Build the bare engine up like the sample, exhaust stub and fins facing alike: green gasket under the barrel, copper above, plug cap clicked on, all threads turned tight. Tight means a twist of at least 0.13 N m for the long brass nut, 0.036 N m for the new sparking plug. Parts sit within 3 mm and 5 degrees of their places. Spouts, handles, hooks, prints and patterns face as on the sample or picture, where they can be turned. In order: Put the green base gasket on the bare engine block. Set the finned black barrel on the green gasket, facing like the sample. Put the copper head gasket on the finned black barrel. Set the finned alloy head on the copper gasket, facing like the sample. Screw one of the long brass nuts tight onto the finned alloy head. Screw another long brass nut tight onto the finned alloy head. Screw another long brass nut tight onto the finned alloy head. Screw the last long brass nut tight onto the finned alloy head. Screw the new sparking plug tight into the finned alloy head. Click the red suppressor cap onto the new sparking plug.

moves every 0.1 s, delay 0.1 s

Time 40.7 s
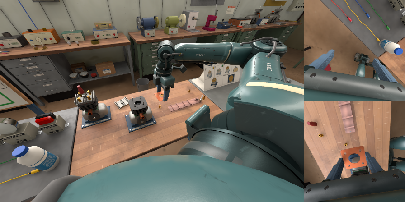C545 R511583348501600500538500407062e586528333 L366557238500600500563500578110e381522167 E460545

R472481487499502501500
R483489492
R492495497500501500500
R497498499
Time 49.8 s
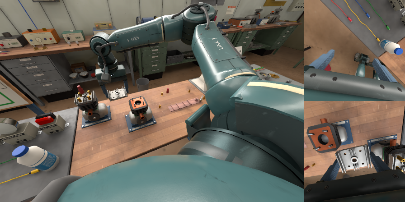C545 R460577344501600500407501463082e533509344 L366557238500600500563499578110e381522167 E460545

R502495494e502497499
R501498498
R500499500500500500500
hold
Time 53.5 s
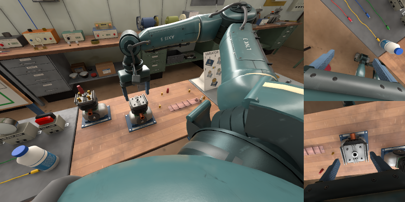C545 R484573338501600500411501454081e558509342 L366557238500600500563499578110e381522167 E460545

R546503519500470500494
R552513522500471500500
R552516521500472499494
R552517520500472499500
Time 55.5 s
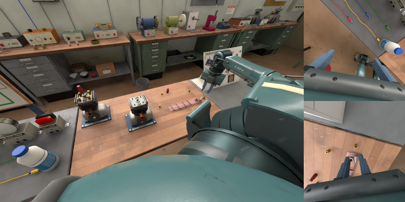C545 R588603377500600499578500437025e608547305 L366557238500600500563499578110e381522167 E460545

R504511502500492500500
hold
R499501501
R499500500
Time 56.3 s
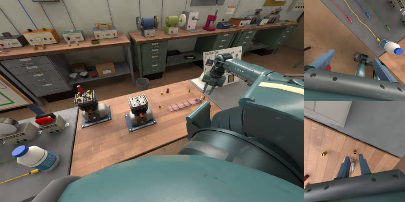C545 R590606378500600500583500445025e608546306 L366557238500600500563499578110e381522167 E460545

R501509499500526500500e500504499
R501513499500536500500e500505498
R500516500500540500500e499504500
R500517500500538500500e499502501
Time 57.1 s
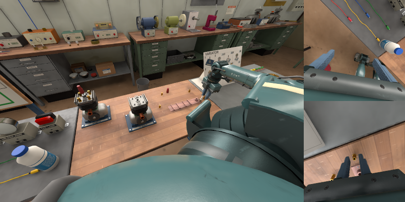C545 R591616378501600500521500402025e607547307 L366557238500600500563499578110e381522167 E460545

hold
hold
R500500500500500500494
hold
R500500500500500500494
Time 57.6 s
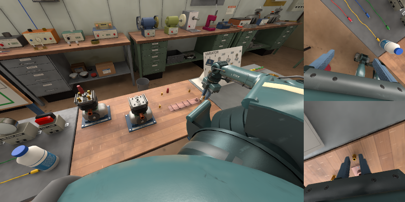C545 R591616378501600500521500402023e607547307 L366557238500600500563499578110e381522167 E460545

R500500500500500500494
R500500500500500500494
R500500500500500500496
R500500500500500500497
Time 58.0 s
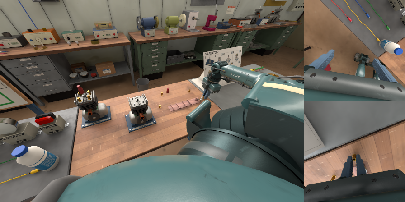C545 R591616378501600500520500402011e607547307 L366557238500600500563499578110e381522167 E460545

hold
R500500500500500500497
R500500500500500500497
R500500500500500500497
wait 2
R500493500501498500500
R500485500501495500500
R500473499500486500500
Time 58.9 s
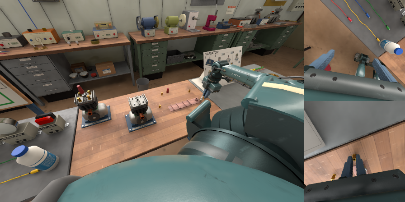C545 R590614378501600501522501403010e607547306 L366557238500600500563499578110e381522167 E460545

R498463498499477500500e501500498
R488457495500469500500e501500498
R475457491500463500500e500499500
R461468486500462499500e499497503
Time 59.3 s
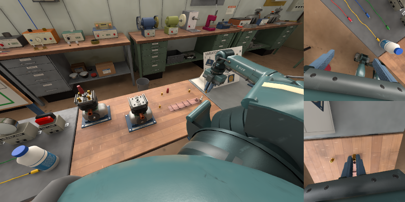C545 R587599377500600501555501416010e608547305 L366557238500600500563499578110e381522167 E460545

R452479484500464499500e498495506
R448487482499466499500e496494510
R446487481499466500500
R447487482500466500500
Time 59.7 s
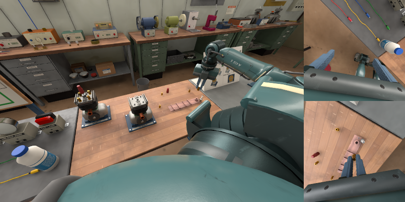C545 R567590370501600500589499455010e607545307 L366557238500600500563500578110e381522167 E460545

R447487482500467500500
R446487482499466500500
R446487482499466500500
R447487482499467500500
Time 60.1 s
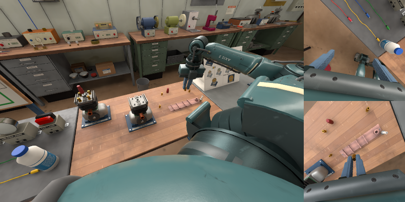C545 R545584363501600500600499503010e603539315 L366556238500600500563500578110e381522167 E460545

R447487481500467500500
R447487481500466500500
R447487482499466500500e467473528
R446486482499466500500e464469527
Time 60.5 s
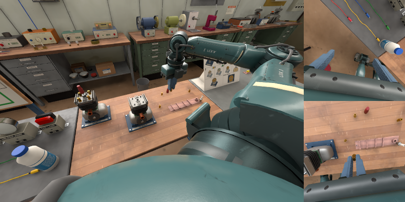C545 R523579355501600500587499550010e593531327 L366556238500600500563500578110e381522167 E460545

R447486482500467500500
R447487481499466500500
R449487482499467501500
R452489484499469501500
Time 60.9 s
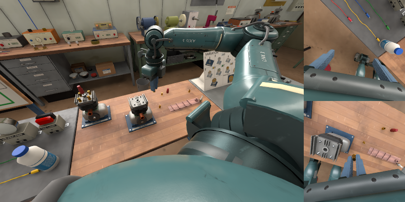C545 R500574348502600500552499585010e576519338 L366557238500600500563500578110e381522167 E460545

R460493486500473501500
R476502492500480500500
R491509497500488500500e491498502
R499508500500494500500
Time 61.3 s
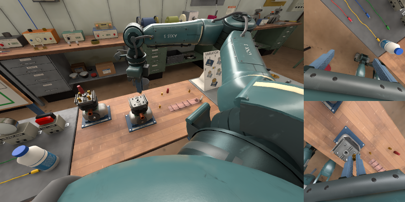C545 R487572344502600500520500598010e561514343 L366557238500600500563499578110e381522167 E460545

R500503500
R500500500500500501500
hold
hold
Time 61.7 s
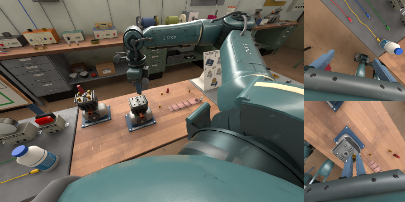C545 R486573344501600500517500599010e561514343 L366557238500600500563499578110e381522167 E460545

R500503500
R500506500
R500508501
R500507501
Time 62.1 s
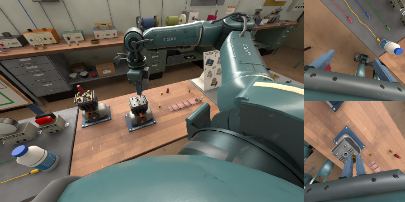C545 R487575344501600500517500599010e561514343 L366557238500600500563499578110e381522167 E460545

R500506500
R500507500
R500506501499500500500
hold
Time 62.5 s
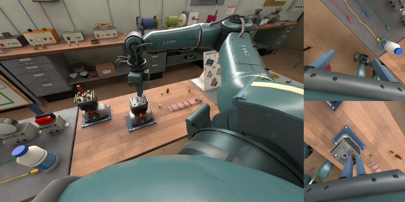C545 R487578344501600499517500599010e561515343 L366557238500600500563499578110e381522167 E460545

hold
hold
R499501501500511500500
R499501501500524500500
R499501501500539500500
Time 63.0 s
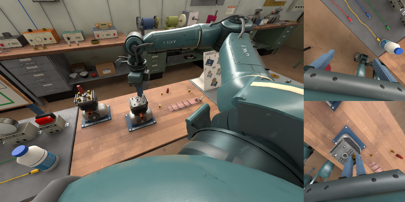C545 R487578344501600499522501597010e561516344 L366557238500600500563499578110e381522167 E460545

R499501501500550500500e499495499
R500501501501556500500
R500501501501557499500
R500501501500557500500e499495499
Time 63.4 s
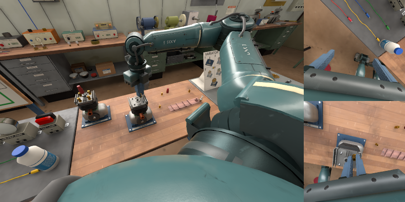C545 R487578344501600499576500565010e561514343 L366557238500600500563499578110e381522167 E460545

R500501500500557500500
R500501500500557500500
R500501500500556499500
R500501500500556499500e499493498
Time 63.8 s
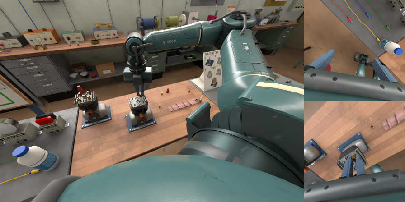C545 R487578343501600499599499489010e561513343 L366557238500600500563499578110e381522167 E460545

R500501500500556500500
R500501500500556500500
R500501500500556499500
R500501500500556499500e498494499
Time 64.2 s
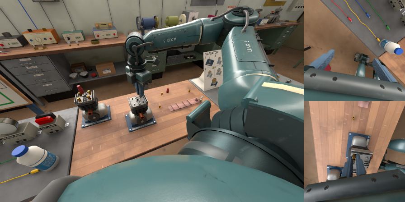C545 R487578343501600499561499421010e560511342 L366557238500600500563499578110e381522167 E460545

R500501500500556499500
R500501500500556500500
R500501500500556500500e499494498
R500501500500556499500
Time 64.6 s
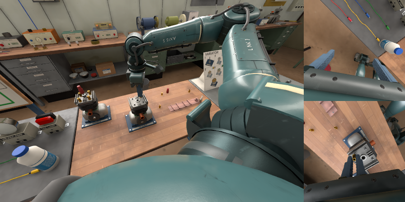C545 R487578344501600499485499401010e560510342 L366557238500600500563499578110e381522167 E460545

R500501500500556499500
R500501500500556500500e501503501
R500501500501556500500
R500501500500556499500
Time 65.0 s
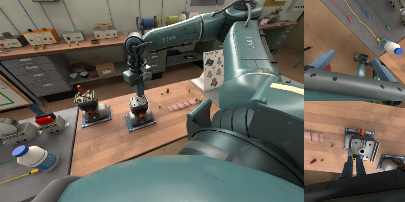C545 R487578344501600499419500442010e560508341 L366557238500600500563499578110e381522167 E460545

R500501500500556499500
R500501500500556500500
R500501500500555500500e501502500
R500501500500555499500
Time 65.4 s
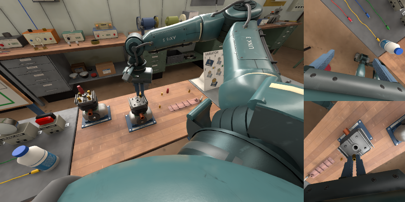C545 R487578344501600499402501519010e560508341 L366557238500600500563499578110e381522167 E460545

R500501500500556499500
R500501500500556499500
R500501500500554500500
R500501500500539500500
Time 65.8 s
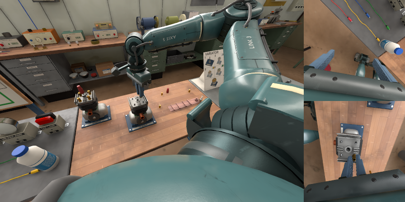C545 R487578344501600499445501583010e559507341 L366557238500600500563499578110e381522167 E460545

R500501500500522500500e498496499
R500501500500513499500e496490497
R498502497499510499500e487468489
R500501499500510500500e482452480
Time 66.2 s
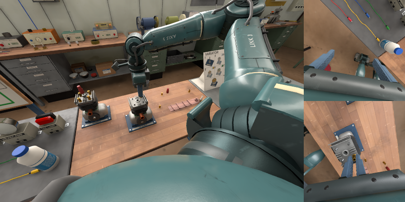C545 R487578343501600499483501599010e559505340 L366557238500600500563499578110e381522167 E460545

R500501500e487464483
R501501500500503500497
hold
hold
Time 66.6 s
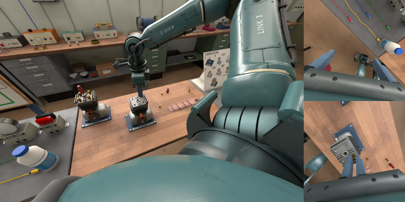C545 R487578344501600499493501600010e554492335 L366557238500600500563499578110e381522167 E460545

R500501500
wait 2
R500501500500497499510
R500501500500494500500e503508504
R500500500500485500500e508517509
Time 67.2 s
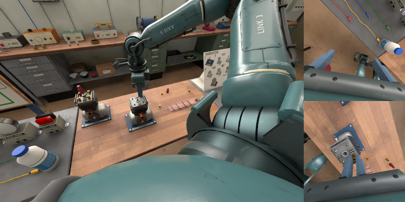C545 R487578343501600499492501600015e554492335 L366557238500600500563499578110e381522167 E460545

R500500500500475500500e510524512
R500500500500462500500e511533514
R500500500500450500500e511539514
R500500501500445500500
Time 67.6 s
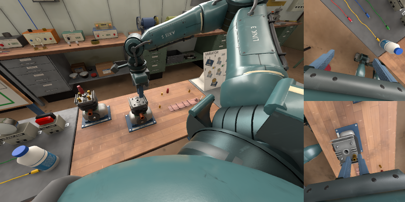C545 R487578343501600499458501591020e558502339 L366557238500600500563499578110e381522167 E460545

R500500501499444500500
R500499500499444500500
R500500499500444501500
R500500500500443501500
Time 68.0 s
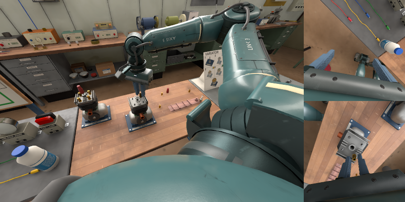C545 R487578344502600499406502534020e560510342 L366556238500600500563499578110e381522167 E460545

R500500500500444500500e500503501
R500500500500444500500
R499500499500444500500
R500500500499443500500e501503501
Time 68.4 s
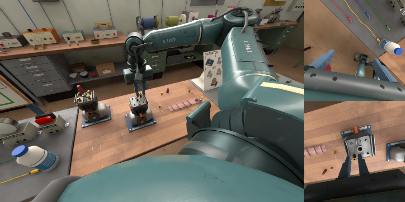C545 R487578344501600499411501455020e560512342 L366557238500600500563499578110e381522167 E460545

R500500500499443500500
R500500500500444501500
R500500500500444501500e501505501
R500500501500443500500
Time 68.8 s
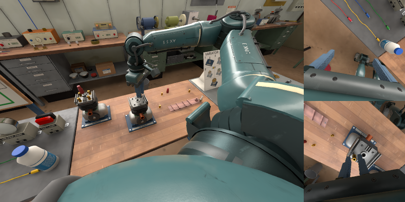C545 R487578343501600499471499404020e561514343 L366557238500600500563499578110e381522167 E460545

R500500500500443500500e500503501
R500500500500444500500
R500500500500444500500e501501500
R500501500499444500500
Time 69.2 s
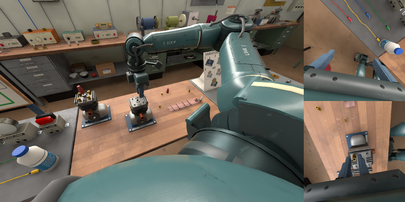C545 R487578343501600500549499413020e561516343 L366557238500600500563499578110e381522167 E460545

R500500500499444500500
R500500500500444500500
R500500500500444501500e501501500
R500500500500443500500
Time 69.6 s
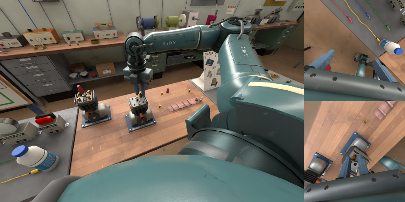C545 R487578344501600499597499476020e561517344 L366557238500600500563499578110e381522167 E460545

R500499500500444500500
R500500500500444500500
R500500500499443500500e502501500
R500500500499444500500
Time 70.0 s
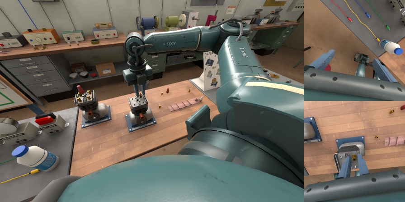C545 R487578344501600500584499554020e561518344 L366557238500600500563499578110e381522167 E460545

R500500500500445500500
R500500500500455500500
R500500500500467500500
R500500500500482500500
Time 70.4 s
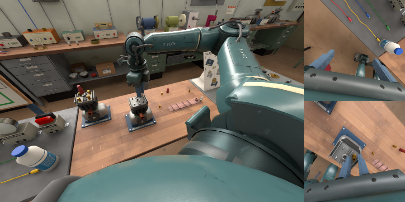C545 R487578343501600499525501597020e561519344 L366556238500600500563499578110e381522167 E460545

hold
R500500500500499500500
R500500500500500500494
hold
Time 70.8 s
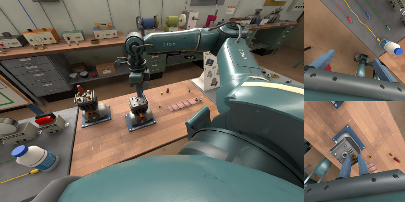C545 R487578343501600499509501600020e561520344 L366556238500600500563499578110e381522167 E460545

R500500500500500500494
R500500500500500500495
hold
R500500500500500500497
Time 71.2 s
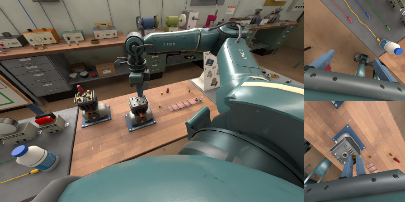C545 R487578343501600499509501600010e561520344 L366556238500600500563499578110e381522167 E460545

hold
R500500500500500500497
R500500500500502500500
R500500500500512500500e500495499
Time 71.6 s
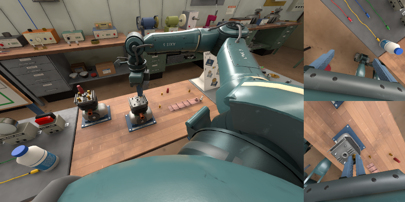C545 R487578343501600499509501600009e561520344 L366556238500600500563499578110e381522167 E460545

R500500500500524500500
R500500500500538500500
R500500500500549500500
R500500500500555500500
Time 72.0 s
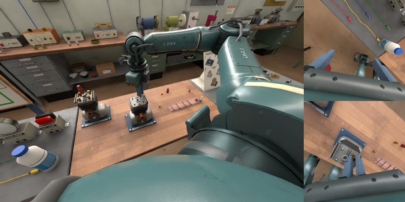C545 R487578343501600499548500587009e561518344 L366556238500600500563499578110e381522167 E460545

R500500500500556500500e500495499
R500500500500556500500
R500500500500557499500
R500500500500557499500
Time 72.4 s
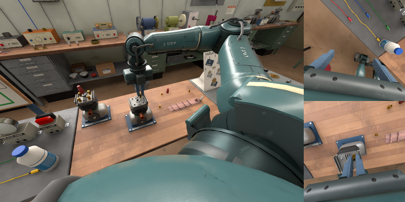C545 R487578343501600499596500526009e561517344 L366557238500600500563499578110e381522167 E460545

R500500500500557499500e499495499
R500500500501557500500
R500500500501556499500
R500500500500556499500
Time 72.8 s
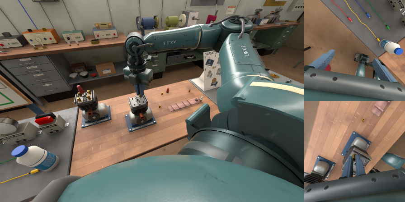C545 R487578343501600499585499447009e561516343 L366557238500600500563499578110e381522167 E460545

R500500500500556500500e500495499
R500500500500556500500
R500500500500556500500
R500500500500557499500e499495499
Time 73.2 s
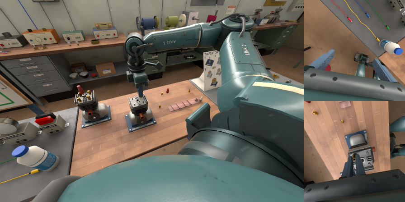C545 R487578343501600499522499402009e561515343 L366557238500600500563499578110e381522167 E460545

R500500500500557499500
R500500500500557499500
R500500500500556500500
R500500500501556500500e500493498
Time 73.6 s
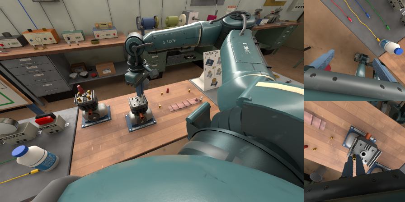C545 R487578343501600499443500418009e560513343 L366557238500600500563499578110e381522167 E460545

R500500500500556499500
R500500500500557499500
R500500500500556500500
R500500500501556500500e499493498
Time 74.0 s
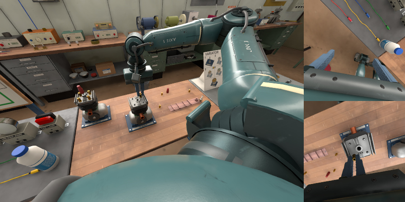C545 R487578343501600499401501484009e560511342 L366557238500600500563499578110e381522167 E460545

R500500500500556499500
R500500500500557499500
R500500500500556500500
R500500500500556500500
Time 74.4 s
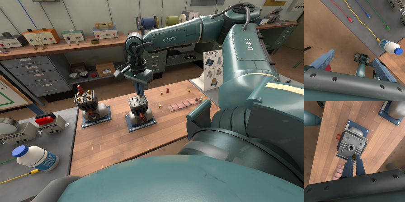C545 R487578343501600499420501560009e560509342 L366557238500600500563499578110e381522167 E460545

R500500500500554499500e498493498
R500500500500540499500
R500500500500526499500
R499501499500517500500e494480494
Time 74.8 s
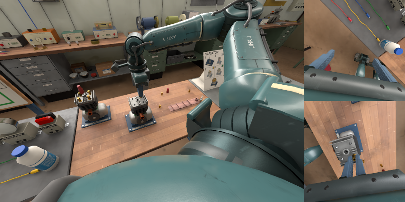C545 R487578343501600499474501597009e560507341 L366557238500600500563499578110e381522167 E460545

R500500500500512500500e490466488
R500500500500507500500
hold
hold
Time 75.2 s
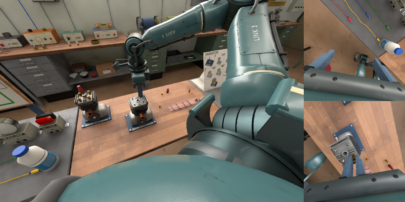C545 R487578344501600499489501599009e557499338 L366557238500600500563499578110e381522167 E460545

hold
R500500500500497500511
R500500500500494500500
R500500500500486500500e503513505
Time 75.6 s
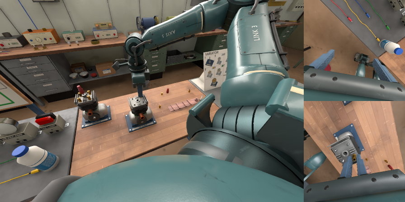C545 R487578343501600499486501599018e557499338 L366557238500600500563499578110e381522167 E460545

R500500500500476500500e506520508
R501500500500462500500
R500500500500451500500e504518506
R500500500500445500500
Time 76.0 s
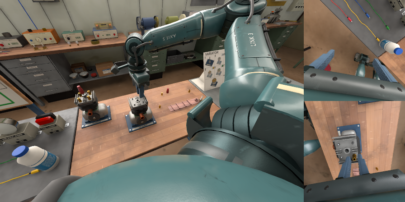C545 R487578343501600499447501585020e559505340 L366557238500600500563499578110e381522167 E460545

R500501501500445500500
R500500500500444500500
R500500500500444500500
R500500500500443501500e501504501
